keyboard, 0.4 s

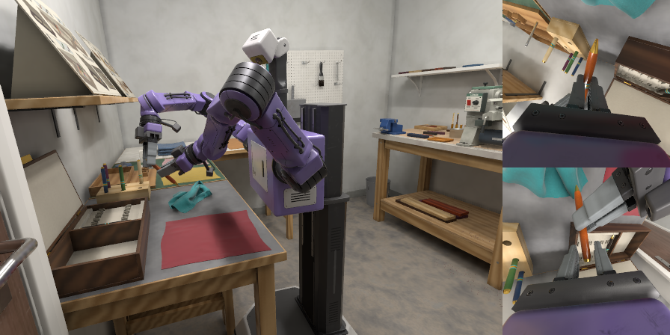R -349 200 882, -2 90 -43, 61 -33 -72, 30. L -309 234 892, -87 43 25, -12 31 -94, 12. Base. Camera 376, -1 26 97, 100 5 0

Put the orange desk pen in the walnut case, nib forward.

R> a19 r20 w56 k1 e4 j8 L> a7 f5 s20 k2 q2 l6 x6
